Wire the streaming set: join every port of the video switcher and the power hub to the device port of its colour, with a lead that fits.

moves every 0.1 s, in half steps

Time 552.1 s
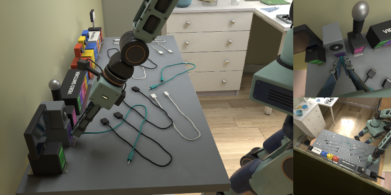C530 R451616403442582497496501600010e543488408

R476502499
R476502499
hold
hold
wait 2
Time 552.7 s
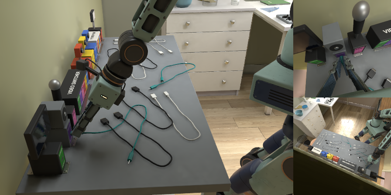C530 R451616403443582497496501600010e542488408

R487502500
R497502500
R508502501
R520500502
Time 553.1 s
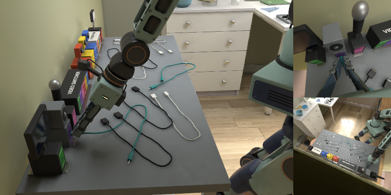C530 R451616403441581497496501600010e543488408

R531500503
R541500502
R544502503
R544504503
